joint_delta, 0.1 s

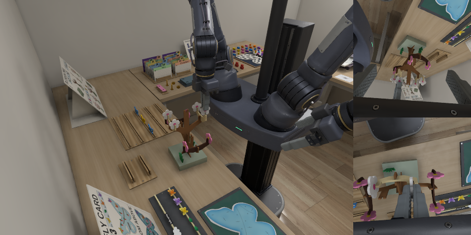R joints -36 23 7 113 -19 56 67, 325 5 260, 2 7 -100, 21 97 7, 4. L joints -8 -6 -52 112 18 80 -125, 283 328 313, 18 -66 -73, 97 26 0, 110. Torso joints 579. Base. Camera 816 547 731, -45 -68 -58, -82 57 -4

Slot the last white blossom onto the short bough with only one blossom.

R491522495497489497514496 B500500500
